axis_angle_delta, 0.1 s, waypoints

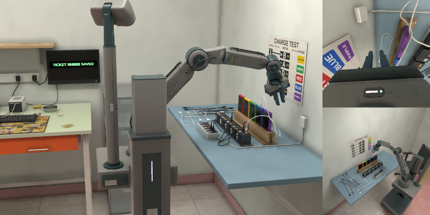R 45 -683 202, 26 -38 -89, -5 91 -41, 20. Base. Camera -1716 241 670, 95 -18 -25, -18 -98 0

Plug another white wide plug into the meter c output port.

position: 0.7 -1.4 -2.3; rotation: 0.54 -0.43 -0.72 14.7
